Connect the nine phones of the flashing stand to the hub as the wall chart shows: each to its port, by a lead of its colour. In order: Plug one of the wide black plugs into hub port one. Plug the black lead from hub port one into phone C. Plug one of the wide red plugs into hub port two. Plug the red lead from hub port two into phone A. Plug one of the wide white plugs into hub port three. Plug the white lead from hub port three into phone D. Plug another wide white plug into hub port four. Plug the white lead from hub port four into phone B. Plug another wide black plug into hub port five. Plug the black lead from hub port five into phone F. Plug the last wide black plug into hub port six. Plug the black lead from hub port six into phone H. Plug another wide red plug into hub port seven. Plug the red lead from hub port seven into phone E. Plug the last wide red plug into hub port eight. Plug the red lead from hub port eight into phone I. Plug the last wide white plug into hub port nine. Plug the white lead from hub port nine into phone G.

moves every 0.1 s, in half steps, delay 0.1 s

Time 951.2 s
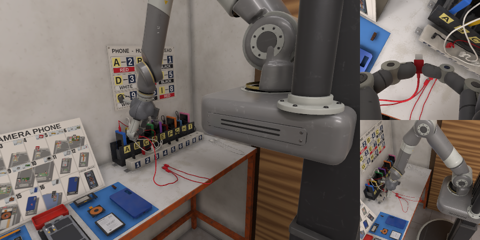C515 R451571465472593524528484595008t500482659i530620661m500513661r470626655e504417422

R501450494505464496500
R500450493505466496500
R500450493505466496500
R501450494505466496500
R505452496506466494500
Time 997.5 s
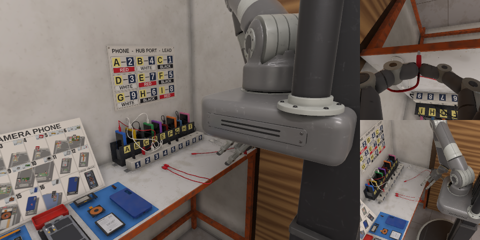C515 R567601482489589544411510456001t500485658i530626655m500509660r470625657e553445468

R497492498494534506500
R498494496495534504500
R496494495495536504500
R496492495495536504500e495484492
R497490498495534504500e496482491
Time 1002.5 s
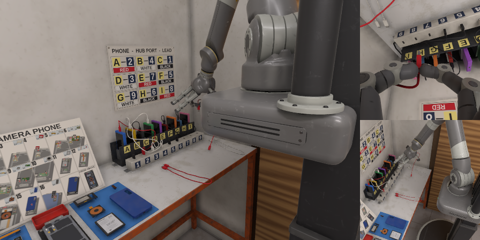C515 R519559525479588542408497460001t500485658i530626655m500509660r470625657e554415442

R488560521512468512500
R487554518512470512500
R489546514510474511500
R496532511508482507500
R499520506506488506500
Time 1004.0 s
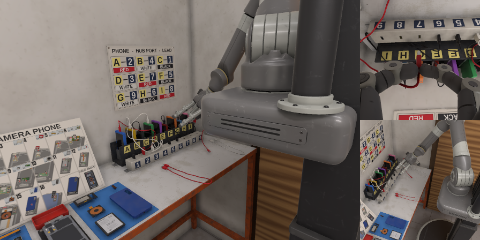C515 R515575530456580541425493434001t500485658i530626655m500509660r470625657e580438459

hold
hold
hold
hold
hold
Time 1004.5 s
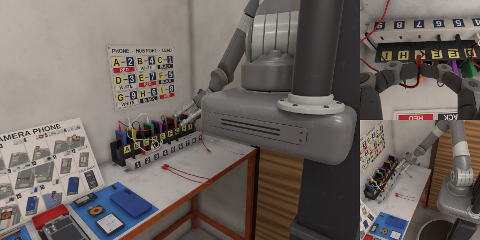C515 R515575530456580541425494434001t500485658i530626655m500509660r470625657e580438459

hold
hold
hold
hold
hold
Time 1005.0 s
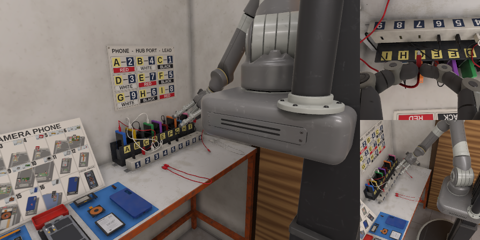C515 R515575530456580541425493434001t500485658i530626655m500509660r470625657e580438459

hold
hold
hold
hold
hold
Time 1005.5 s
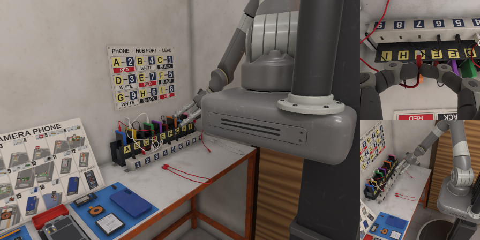C515 R515575530456580541425493434001t500485658i530626655m500509660r470625657e580438459

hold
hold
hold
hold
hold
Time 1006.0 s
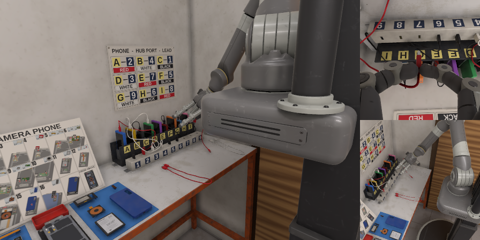C515 R515575530456580541425493434001t500485658i530626655m500509660r470625657e580438459

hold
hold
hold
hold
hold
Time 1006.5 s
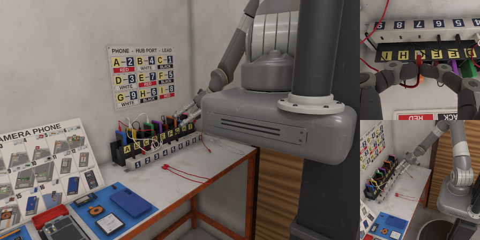C515 R515575530456580541425493434001t500485658i530626655m500509660r470625657e580438459

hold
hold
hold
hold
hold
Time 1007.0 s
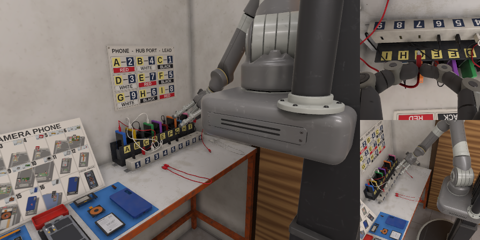C515 R515575530456580541425493434001t500485658i530626655m500509660r470625657e580438459

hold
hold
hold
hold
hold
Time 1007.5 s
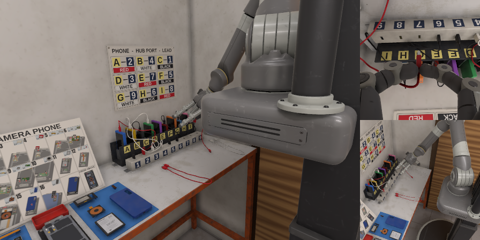C515 R515575530456580541425493434001t500485658i530626655m500509660r470625657e580438459

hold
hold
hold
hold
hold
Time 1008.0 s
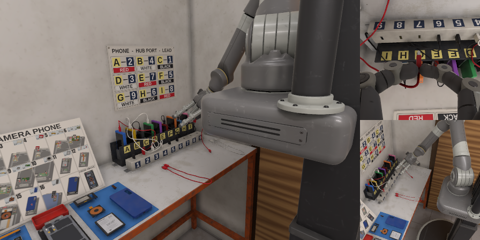C515 R515575530456580541425493434001t500485658i530626655m500509660r470625657e580438459

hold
R496510502
R494522506
R489536510
R487548513
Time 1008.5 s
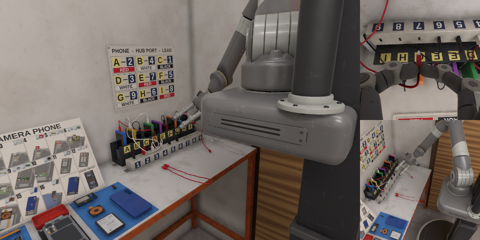C515 R514578531456580541426493434001t500485658i530626655m500509660r470625657e579440460

R484554516
R484554516
R481548516
R480540518
R479530520
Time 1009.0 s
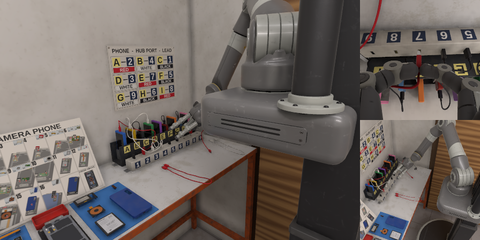C515 R509593536456580541426493433001t500485658i530626655m500509660r470625657e572451469

R478520522
R477512523
R477508523
R477504519
R480500518
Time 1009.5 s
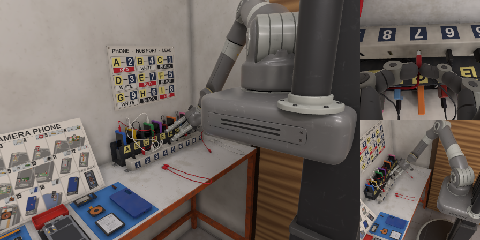C515 R502598542456580541426493433001t500485658i530626655m500509660r470625657e567458473

R485500514
R490502508
hold
R499498502
R500498500
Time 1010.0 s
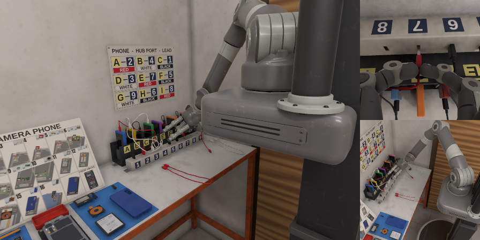C515 R499598545456580541426493434001t500485658i530626655m500509660r470625657e565460474

hold
hold
R500502500
R500506500501498498500
R499508502
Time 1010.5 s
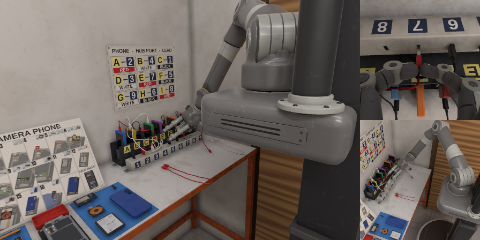C515 R499598545456580541426494433001t500485658i530626655m500509660r470625657e564460474

R499508502501498498500
R500508500
R500506500
R500504500
hold
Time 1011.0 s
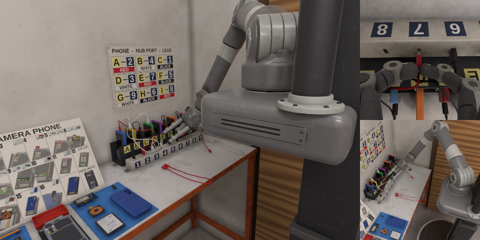C515 R499600545457580541426495432001t500485658i530626655m500509660r470625657e563462474

hold
hold
R501502498
R502502497
R505502496
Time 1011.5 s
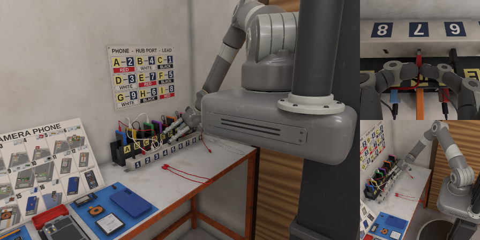C515 R499600545457580541427495432001t500485658i530626655m500509660r470625657e563462474

hold
R502502497
R503502495
hold
R502504497
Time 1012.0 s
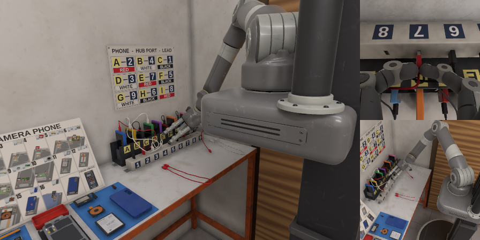C515 R500600544457580541427495432001t500485658i530626655m500509660r470625657e564461474

hold
hold
hold
hold
hold
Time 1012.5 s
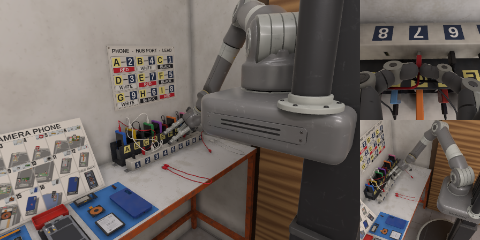C515 R500600544457580541427495432001t500485658i530626655m500509660r470625657e564461474

hold
hold
hold
hold
hold
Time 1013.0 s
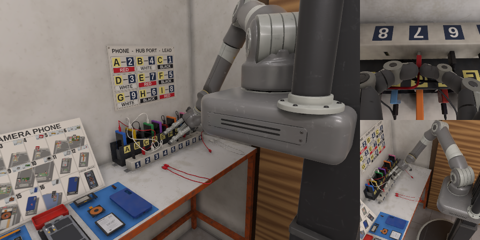C515 R500600544457580541427495432001t500485658i530626655m500509660r470625657e564461474

hold
hold
R500506500
R500508500
R500510500
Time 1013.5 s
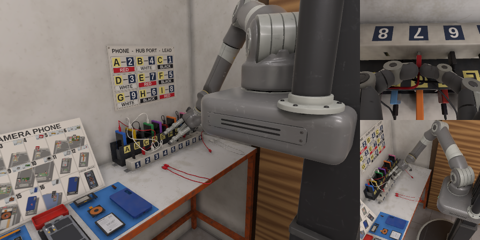C515 R500600544457580541427495432001t500485658i530626655m500509660r470625657e563461474

R500512500
R500514500
R500516500
R500518500
R500520500r500503497
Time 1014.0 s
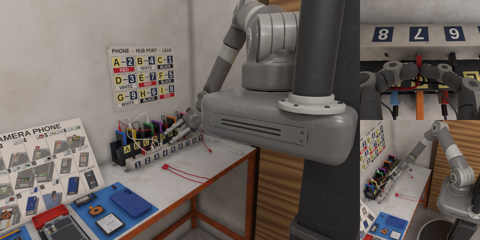C515 R500601544457580541427495432001t500485657i530626655m500510660r470625657e563462474

hold
hold
hold
hold
hold
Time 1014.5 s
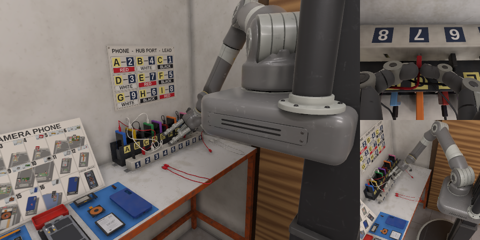C515 R500601544456580541427495432001t500485657i530626655m500510660r470626656e563462474

hold
hold
hold
hold
hold
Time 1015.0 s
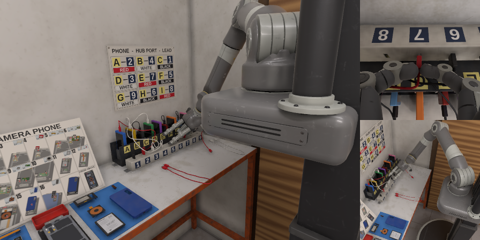C515 R500601544457580541427495432001t500485657i530626655m500510660r470626656e563462474

hold
hold
R500520500
hold
R500520500
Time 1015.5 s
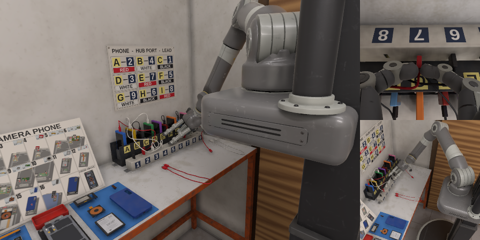C515 R500601544457580541427495432001t500485657i530626655m500510659r470626656e563463475

hold
hold
hold
R498520499497490501500
R498520499498484499500
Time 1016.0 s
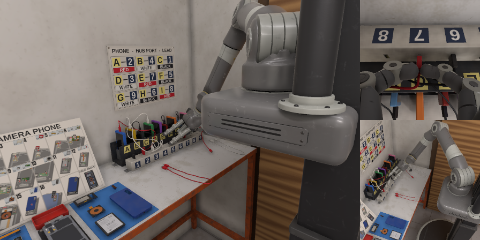C515 R500602544456580541428495431001t500485657i530626655m500510659r470626656e563463475

R500514500500498500500
R498514499500514500500
R497514498498520499500
R498514499497520501500
R500514500499504502500
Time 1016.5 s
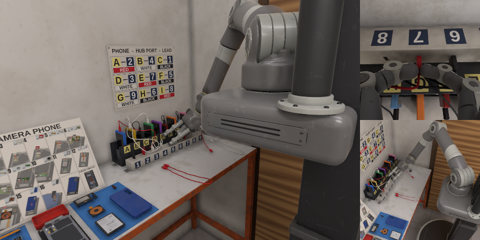C515 R500602544458580543424495435001t500485657i530626655m500510659r470626656e560462475

R500514500500488500500
R500514500498490499500
hold
hold
hold
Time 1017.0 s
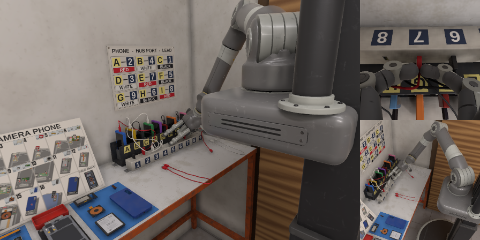C515 R500602544457580541426495432001t500485657i530626655m500510659r470626656e562463475

hold
R500514500500500500500
hold
hold
hold
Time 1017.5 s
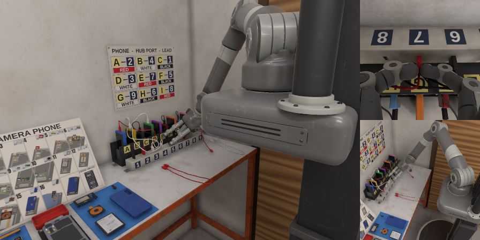C515 R500602544457580541427495432001t500485657i530626655m500510659r470626656e562463475

hold
hold
hold
hold
R500508500t500493501i500499502m500510500r500499500
R500502500t500492502m500512501
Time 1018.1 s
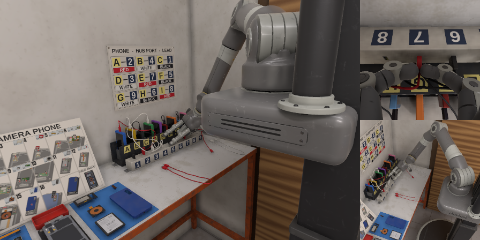C515 R500602544457580541427495432001t500485657i530626655m500510659r470626656e562463475

Rt500491502m500513501
R500500500t500494501m500507501r500504496
Rt500499500m500502500r500505496
hold
Rt500502500m500499501
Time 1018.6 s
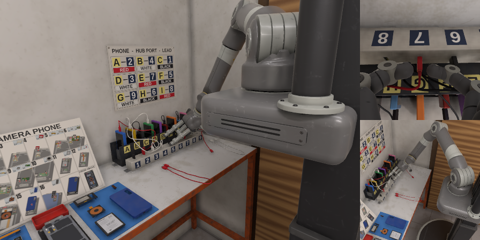C515 R500603544457580541426495432020t500478658i530624658m500521660r470622660e563463475

Rr500501499
hold
Rm500499500
R501498498t500498500m500501500
R505496496
R510492492
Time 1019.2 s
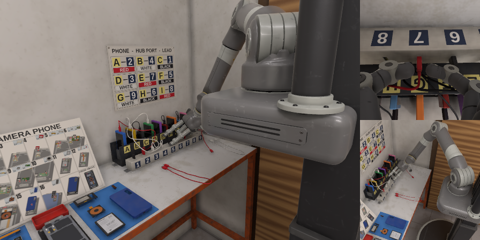C515 R500602544457580541427495432017t500479658i530624658m500519660r470625657e563463475

R515488486
R522482478
R529474471
R533472468e534468483
R533472468e536470482
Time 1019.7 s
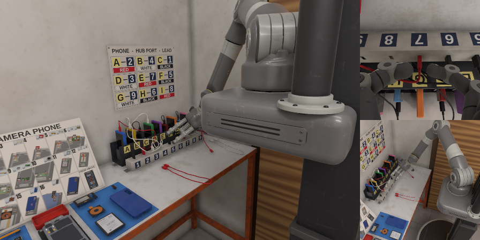C515 R505598539457580541426495432020t500477658i530624658m500520661r470625657e565456472

R527478474e526474483
R516484481e517482487
R508492491e511492493
R504498498e505498499
Re503498499
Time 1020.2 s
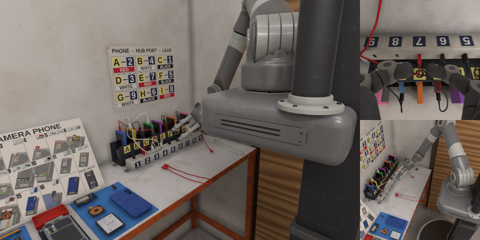C515 R512593533457580541426495432020t500477658i530624658m500520661r470625657e571450468

R500500500
hold
R504498498498498499500t500496500m500504500
R510498492496498495500
R519494481493500491500
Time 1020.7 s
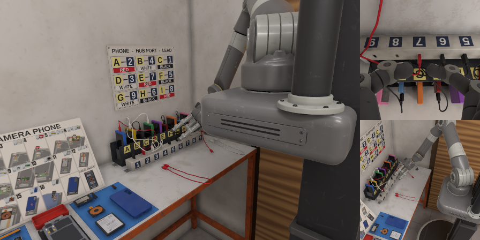C515 R512592532457581540427495432021t500477658i530624658m500521661r470625657e572450468

R526492469489500487500
R536490459484498481500
R544488454478498478500
R547488449478498475500
R548488447478496475500
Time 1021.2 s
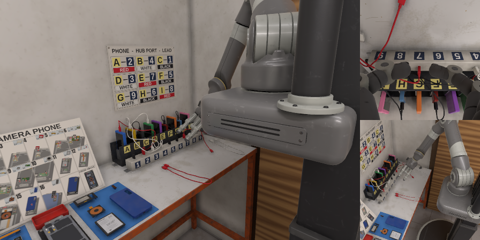C515 R521590523469590529427497432027t500474658i530624658m500524661r470625657e573442464

R546486446476498474500
R548486447476498474500
R545490452477498477500
R537492457480498479500
R530492466484498484500
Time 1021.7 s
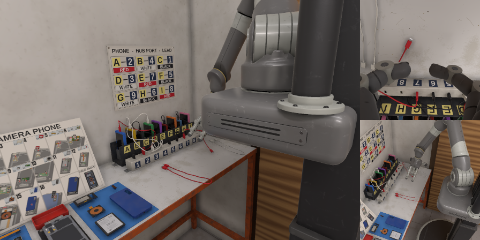C515 R535587508491599509428500430027t500474658i530624658m500524661r470625657e573435459

R519496476488498488500
R512498488492500493500
R505498496
R501500498
hold
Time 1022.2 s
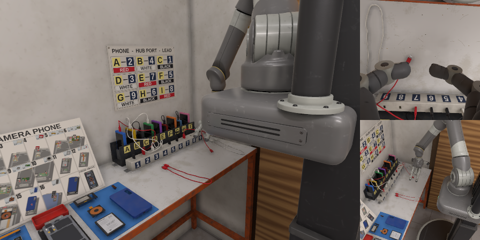C515 R540586503500600500429500430027t500474658i530624658m500524661r470625657e571434458

hold
R498504503498504499500
R497510510498508499500
R495520520497512498500
R491528527495518497500
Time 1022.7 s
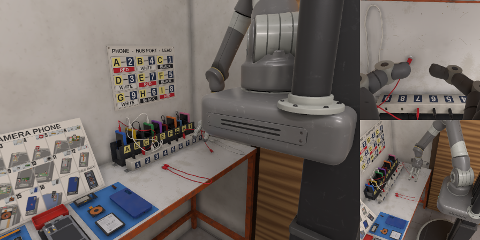C515 R540587504500600499426500433027t500474658i530624658m500524661r470625657e571435459

R487534537495526497500
R485538540493530496500
R487542541493530496500
R488544539494528494500
R489544533496522495500
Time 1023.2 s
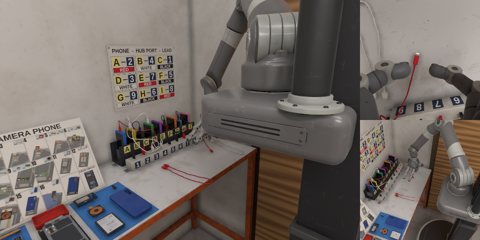C515 R536598514503600492411499454027t500474658i530624658m500524661r470625657e566448468

R490544524498516496500
R496540514499512497500
R498532508500506500500
R500522504
R500514500
